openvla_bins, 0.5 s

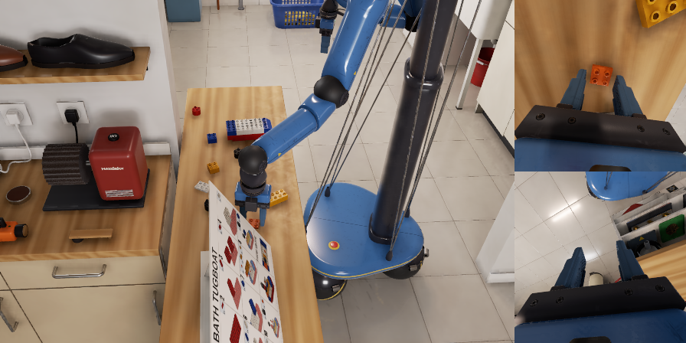R 267 -492 1868, 0 75 67, -22 65 -73, 50. L -11 137 1362, 0 75 67, 99 9 -10, 43. Base. Camera 1034, 0 -75 -67

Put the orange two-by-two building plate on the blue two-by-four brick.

128 128 128 128 128 128 134 128 129 132 128 128 128 9 128 128 128
